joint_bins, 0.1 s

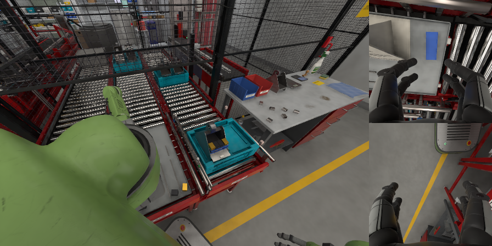R joints 19 -35 58 95 106 163 -3, 355 -291 124, 0 0 -100, 0 100 0, 126, tips 18 -74 147, 18 74 147, -18 74 147, -18 -74 147. L joints 73 39 39 22 136 125 -47, 252 755 176, -1 -1 -100, 35 94 -1, 55, tips 18 36 146, 18 -35 147, -18 -35 147, -18 36 147. Torso joints 757. Base. Head 43 46. Camera 91 57 805, 51 47 -72, 68 -73 0

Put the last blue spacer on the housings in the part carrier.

128 128 128 128 128 128 128 255 128 128 128 128 128 128 128 128 128 128 128 128 128 130 116 130 135 116 135 112 128 128 128 128 128 128 128 128 128 128 128 128 128 128 128 128 128 128
